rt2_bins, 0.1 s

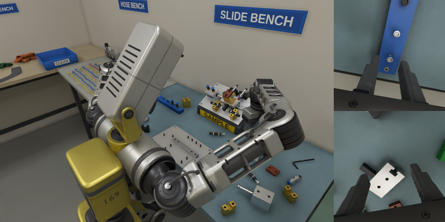R 540 -140 87, 0 0 -100, 95 -32 0, 62. L 494 510 58, 0 0 -100, -100 -1 0, 30. Base. Camera -136 -461 659, 49 67 -55, 78 -62 -6

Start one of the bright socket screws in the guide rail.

0 128 128 128 128 128 128 111 128 128 121 128 128 128 217 128 128 128
